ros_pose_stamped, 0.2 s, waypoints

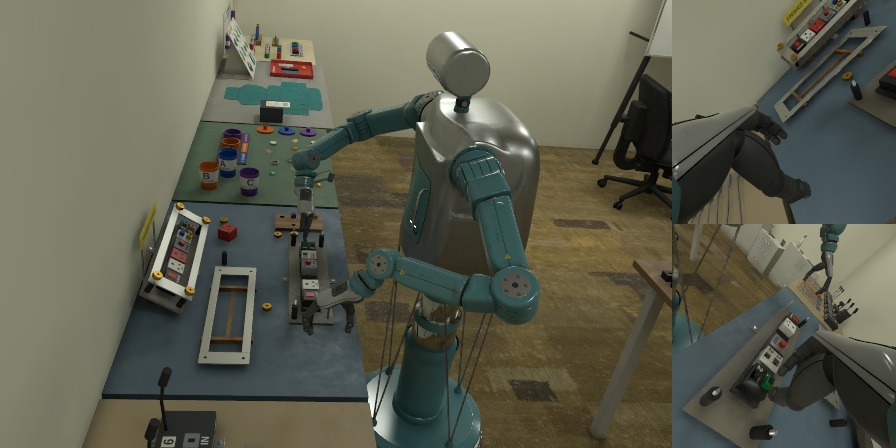R 422 -140 87, 3 2 -100, 3 100 2, 11, tips 15 29 124, 15 66 126, 6 43 70. L 381 359 122, 0 0 -100, -100 1 0, 73, tips 15 -3 124, 21 -91 126, 4 -91 125. Base. Camera 528 1459 1023, -11 -87 -49, -99 7 9
right_pose: {position: {x: 0.4218, y: -0.1397, z: 0.0871}, orientation: {x: 0.014, y: 1.000, z: 0.011, w: 0.013}}
right_gripper: {position: 0.0105}
right_thumb: {thumb_x: 0.0148, thumb_y: 0.0290, thumb_z: 0.1239}
right_index: {index_x: 0.0152, index_y: 0.0658, index_z: 0.1258}
right_middle: {middle_x: 0.0064, middle_y: 0.0433, middle_z: 0.0702}
left_pose: {position: {x: 0.3813, y: 0.3589, z: 0.1219}, orientation: {x: 0.703, y: -0.711, z: 0.001, w: 0.001}}
left_gripper: {position: 0.0728}
left_thumb: {thumb_x: 0.0154, thumb_y: -0.0028, thumb_z: 0.1241}
left_index: {index_x: 0.0211, index_y: -0.0905, index_z: 0.1257}
left_middle: {middle_x: 0.0042, middle_y: -0.0907, middle_z: 0.1253}
base: {forward: 0.0000, left: 0.0000, turn_left: 0.000}

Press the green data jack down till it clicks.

right_pose: {position: {x: 0.4228, y: -0.1526, z: 0.0871}, orientation: {x: 0.014, y: 1.000, z: 0.013, w: 0.010}}
right_gripper: {position: 0.0099}
right_thumb: {thumb_x: 0.0150, thumb_y: 0.0289, thumb_z: 0.1238}
right_index: {index_x: 0.0148, index_y: 0.0658, index_z: 0.1258}
right_middle: {middle_x: 0.0068, middle_y: 0.0425, middle_z: 0.0725}
left_pose: {position: {x: 0.3812, y: 0.3587, z: 0.1220}, orientation: {x: 0.707, y: -0.707, z: 0.000, w: 0.000}}
left_thumb: {thumb_x: 0.0155, thumb_y: -0.0025, thumb_z: 0.1241}
left_index: {index_x: 0.0211, index_y: -0.0907, index_z: 0.1257}
left_middle: {middle_x: 0.0042, middle_y: -0.0909, middle_z: 0.1253}
base: {forward: 0.0004, left: -0.0005, turn_left: 0.000}
